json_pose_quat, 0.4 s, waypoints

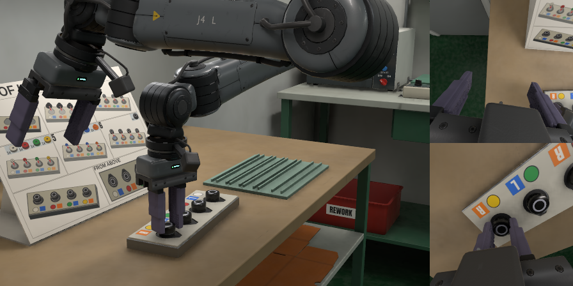R 234 116 44, 1 1 -100, -34 -94 -1, 28. L 326 295 228, 42 11 -90, -12 -98 -18, 94. Base. Camera -308 916 430, 47 -85 -24, -87 -49 0
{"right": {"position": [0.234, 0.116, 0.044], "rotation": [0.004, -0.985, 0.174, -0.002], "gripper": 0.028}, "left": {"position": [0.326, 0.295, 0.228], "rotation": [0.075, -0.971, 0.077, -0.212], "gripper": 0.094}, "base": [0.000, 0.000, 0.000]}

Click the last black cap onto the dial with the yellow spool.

{"right": {"position": [0.234, 0.115, 0.036], "rotation": [0.004, -0.985, 0.174, -0.003], "gripper": 0.001}, "left": {"rotation": [0.075, -0.972, 0.076, -0.211]}}
